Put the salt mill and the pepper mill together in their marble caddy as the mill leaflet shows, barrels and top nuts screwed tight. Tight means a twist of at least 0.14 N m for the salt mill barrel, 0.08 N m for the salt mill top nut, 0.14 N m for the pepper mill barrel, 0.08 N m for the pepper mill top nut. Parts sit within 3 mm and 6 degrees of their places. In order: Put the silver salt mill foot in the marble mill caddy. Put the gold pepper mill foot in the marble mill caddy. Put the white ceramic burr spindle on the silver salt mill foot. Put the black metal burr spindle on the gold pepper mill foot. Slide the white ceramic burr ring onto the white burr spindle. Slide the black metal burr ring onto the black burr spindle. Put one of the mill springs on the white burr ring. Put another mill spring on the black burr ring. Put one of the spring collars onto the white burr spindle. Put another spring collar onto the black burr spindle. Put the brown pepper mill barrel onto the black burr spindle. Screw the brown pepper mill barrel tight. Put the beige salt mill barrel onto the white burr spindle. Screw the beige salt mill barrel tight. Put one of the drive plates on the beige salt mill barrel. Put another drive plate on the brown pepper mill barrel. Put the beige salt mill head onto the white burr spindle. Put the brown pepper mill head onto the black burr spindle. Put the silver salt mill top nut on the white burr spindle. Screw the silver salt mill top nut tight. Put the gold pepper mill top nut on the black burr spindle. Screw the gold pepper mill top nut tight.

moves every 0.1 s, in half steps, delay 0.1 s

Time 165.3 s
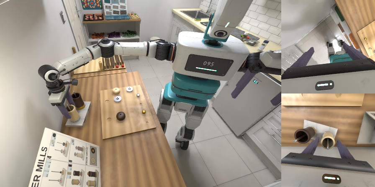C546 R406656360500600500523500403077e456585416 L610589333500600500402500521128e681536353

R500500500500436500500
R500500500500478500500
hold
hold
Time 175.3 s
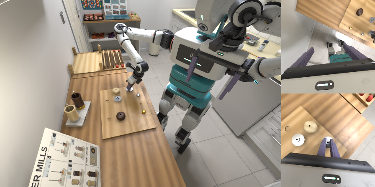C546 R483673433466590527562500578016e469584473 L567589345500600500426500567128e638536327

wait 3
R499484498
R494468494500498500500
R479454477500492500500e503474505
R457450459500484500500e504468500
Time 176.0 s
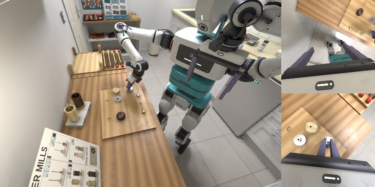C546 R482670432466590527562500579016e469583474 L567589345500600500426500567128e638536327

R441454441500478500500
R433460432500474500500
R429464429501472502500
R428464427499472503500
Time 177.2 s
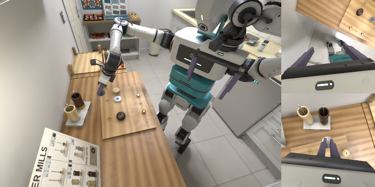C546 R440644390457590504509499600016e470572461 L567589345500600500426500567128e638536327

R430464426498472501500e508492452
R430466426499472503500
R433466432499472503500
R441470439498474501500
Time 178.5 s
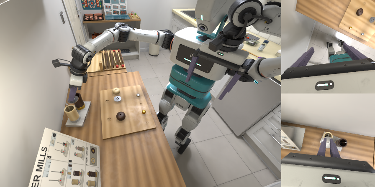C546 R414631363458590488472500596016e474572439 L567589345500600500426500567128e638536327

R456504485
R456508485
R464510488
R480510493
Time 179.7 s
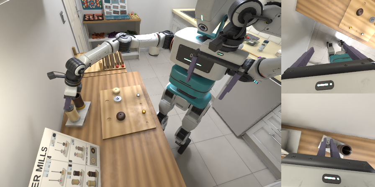C546 R404645360458590488472500596016e477582429 L567589345500600500426500567128e638536327

hold
hold
R500502500
R500506500
R500510500
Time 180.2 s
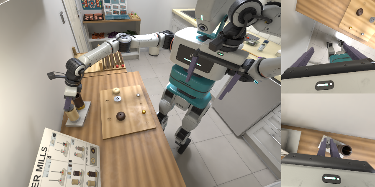C546 R404645360458590488472500596016e477582429 L567589345500600500426500567128e638536327

R500512500
R501512502
hold
hold
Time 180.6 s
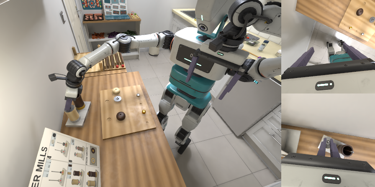C546 R404647360458590488472500596016e477583429 L567589345500600500426500567128e638536327

R500504500
hold
R500504500500500500518
hold
hold
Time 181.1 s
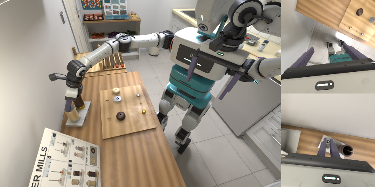C546 R404647360458590487472500596016e477583429 L567589345500600500426500567128e638536327

hold
hold
hold
R503500501
R515500506
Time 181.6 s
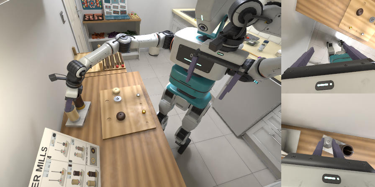C546 R404647360458590488472500596034e477583429 L567589345500600500426500567128e638536327

R533502510500498500504
R555504522500496500500
R575508534502494499500
R587514546501494497500e480474579
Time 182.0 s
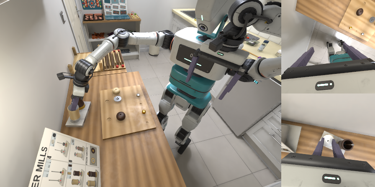C546 R416648364457589486469500595034e472579443 L567589345500600500426500567128e638536327

R589518554501494497500
R585520560501494497500
R580524568501492497500
R578526572502492499500
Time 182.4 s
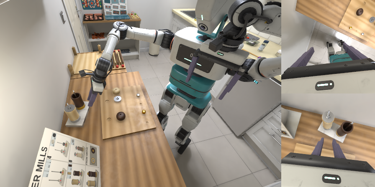C546 R434652377459590484464500593038e469576461 L567589345500600500426500567128e638536327

R576526572502494499500
R575526571501494497500e504508573
R575526571501492497500e507510567
R573526567502494499500e507516560
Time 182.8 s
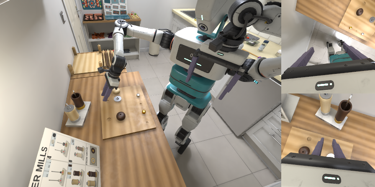C546 R451657392460590481459500591038e470579477 L567589345500600500426500567128e638536327

R567524564502494499500e510514556
R553520551
R534512534502498499500
R519508517502498499500
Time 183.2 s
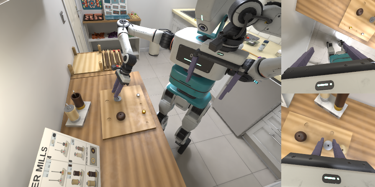C546 R462661403460590481456500590038e472582487 L567589345500600500426500567128e638536327

hold
hold
hold
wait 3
R499510503
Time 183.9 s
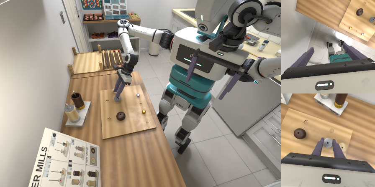C546 R463662404460590481456500590038e472582487 L567589345500600500426500567128e638536327

R499524503
R500538504
R501544502
R501538502
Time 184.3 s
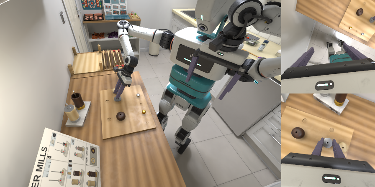C546 R463667404461590481456500590038e472583487 L567589345500600500426500567128e638536327

R500528500
R500516500
hold
hold
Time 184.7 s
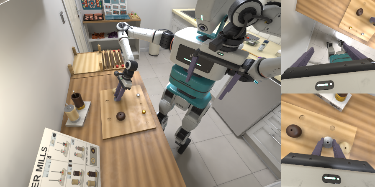C546 R463673405460590481456500590038e471586485 L567589345500600500426500567128e638536327

R500498500500500500470
hold
hold
hold
hold
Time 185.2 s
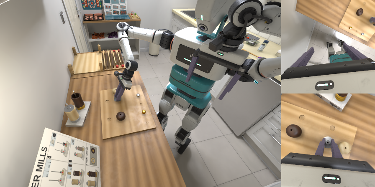C546 R463673405460590481456500590017e471586485 L567589345500600500426500567128e638536327

hold
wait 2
R492486498
R480468493500502500500
R457452485500504500500e502476499
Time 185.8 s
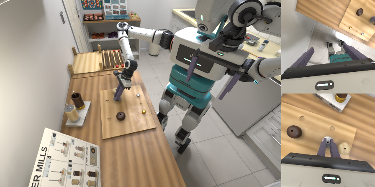C546 R462671404460590481456500590016e471585485 L567589345500600500426500567128e638536327

R434444479500508500500
R421436472500508500500
R416434471500508500500
R416432471498508501500
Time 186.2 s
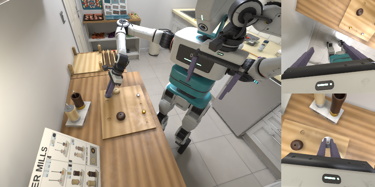C546 R447658399460590483461500592016e471581484 L567589345500600500426500567128e638536327

R417432473499508503500
R417432473501510502500
R416432471501508502500e497472454
R418434472499508503500e499472453
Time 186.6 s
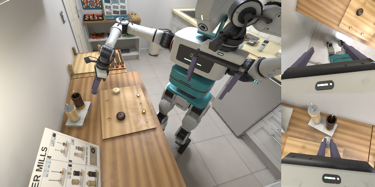C546 R427642392459590486467500595016e470574475 L567589345500600500426500567128e638536327

R425440475498508501500e501474452
R442454481498506501500e501484461
R461468487499504503500
R481484494
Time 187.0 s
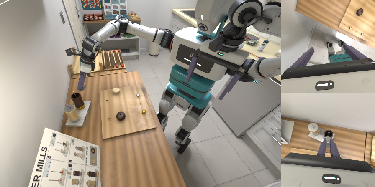C546 R415632388459590487471500596016e470571467 L567589345500600500426500567128e638536327

hold
R498500501
hold
hold
hold
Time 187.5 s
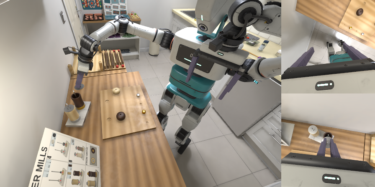C546 R413631388458590487472500596016e471570466 L567589345500600500426500567128e638536327

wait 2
R477500492
R456502485
R453508485
R464512488
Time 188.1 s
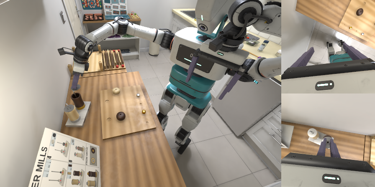C546 R406632386458590488472500596016e470572460 L567589345500600500426500567128e638536327

R481512494
R495514498
R500528500500500500500
R500542500
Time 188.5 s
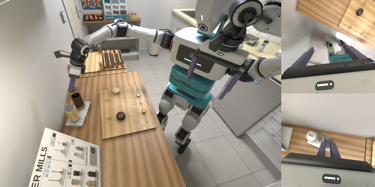C546 R403635385458590487472500596016e470573458 L567589345500600500426500567128e638536327

R500548500
R501542502
R500524500
R500508500
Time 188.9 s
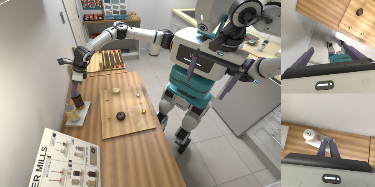C546 R404644385458590488472500596016e469577458 L567589345500600500426500567128e638536327

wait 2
R500500500
R500504500
R500508500
R500510500
